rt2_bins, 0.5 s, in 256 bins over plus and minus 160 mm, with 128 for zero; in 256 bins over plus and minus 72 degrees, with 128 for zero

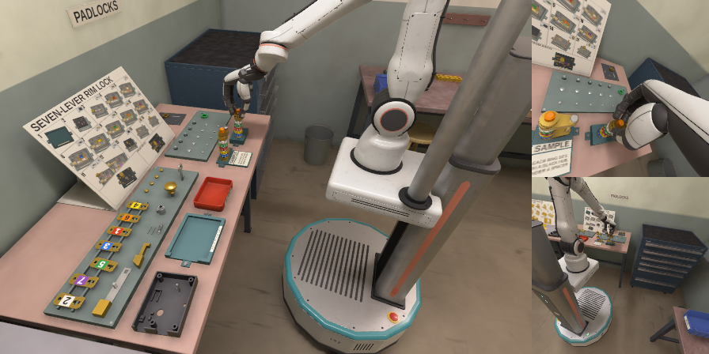R 573 -4 947, 3 -1 -100, 93 -37 4, 19, tips 21 47 176, 33 86 177, 8 88 177, -14 61 79, -31 59 72. Base. Camera 148 850 1443, 26 -72 -65, -93 -36 3

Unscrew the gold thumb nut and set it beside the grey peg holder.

0 129 128 132 128 128 81 210 129 117 131 129 133 129 128 134 130 128 128 128 128 128 128 128 128 128
